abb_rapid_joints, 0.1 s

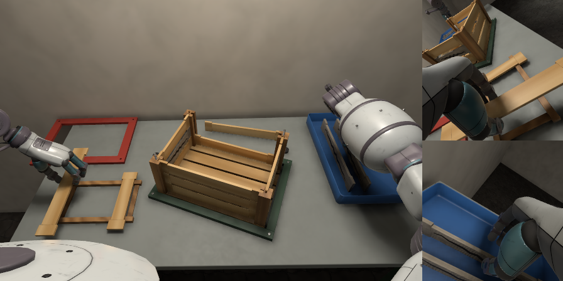R joints 129 37 -99 67 57 -89 102, 978 -388 77, 6 -1 -100, 36 -93 3, 36, tips 21 30 153, 30 86 154, 6 86 155. L joints -25 79 67 121 116 -72 -51, 499 450 99, 1 0 -100, -36 93 0, 35, tips 22 -29 153, 29 -84 155, 5 -84 154. Torso joints 285. Base. Camera 191 -175 764, 65 28 -71, 36 -93 -3
T_ROB_R: MoveAbsJ [129.4,36.9,-98.9,66.6,56.6,-88.6,101.7], vmax, fine, tool0;
T_ROB_R: g_MoveTo 36.0;
T_ROB_R: Set_thumb [21.4,29.8,153.2];
T_ROB_R: Set_index [29.6,86.3,154.4];
T_ROB_R: Set_middle [6.3,86.2,154.5];
T_ROB_L: MoveAbsJ [-25.4,78.8,66.5,120.9,115.8,-71.9,-51.0], vmax, fine, tool0;
T_ROB_L: g_MoveTo 34.7;
T_ROB_L: Set_thumb [21.5,-29.0,152.9];
T_ROB_L: Set_index [29.3,-83.8,154.7];
T_ROB_L: Set_middle [5.3,-84.5,154.1];
Set_torso [285.2];
Set_base [0.0,0.0,0.0];

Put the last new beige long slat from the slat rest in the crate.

T_ROB_R: MoveAbsJ [132.3,36.6,-99.0,67.2,58.2,-90.8,99.7], vmax, fine, tool0;
T_ROB_R: g_MoveTo 36.4;
T_ROB_R: Set_thumb [21.3,30.0,153.2];
T_ROB_R: Set_index [29.6,86.8,154.4];
T_ROB_R: Set_middle [6.4,86.3,154.5];
T_ROB_L: MoveAbsJ [-23.3,79.9,69.4,120.3,117.8,-75.7,-48.4], vmax, fine, tool0;
T_ROB_L: g_MoveTo 20.2;
T_ROB_L: Set_thumb [22.7,-45.4,149.3];
T_ROB_L: Set_index [29.1,-71.4,151.7];
T_ROB_L: Set_middle [5.6,-78.4,152.4];
Set_torso [286.5];
